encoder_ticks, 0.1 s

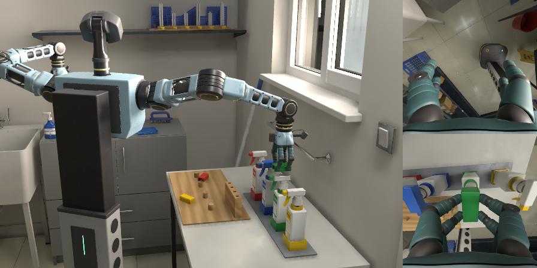R joints 59 127 -89 84 -68 69 -72, 124 -700 271, -1 0 -100, -91 -42 0, 23, tips 18 -18 130, 19 21 131, -19 20 130, -19 -19 130. L joints 29 111 -13 117 114 -96 111, 340 409 436, 0 0 -100, 0 -100 0, 112, tips 19 66 131, 19 -66 131, -19 -66 131, -19 66 131. Torso joints 829. Base. Camera -1424 -888 840, 91 30 -28, 31 -95 0
2717,3493,1038,3003,1275,2836,1229,23,18,-18,130,19,21,131,-19,20,130,-19,-19,130,2375,3310,1901,3382,3350,952,3312,112,19,66,131,19,-66,131,-19,-66,131,-19,66,131,829,0,0,2048

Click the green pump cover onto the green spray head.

2720,3483,1023,2991,1270,2822,1212,8,18,14,112,19,-28,95,-19,-27,95,-19,26,97,2374,3310,1901,3383,3349,952,3312,112,19,66,131,19,-66,131,-19,-66,131,-19,66,131,829,0,0,2048
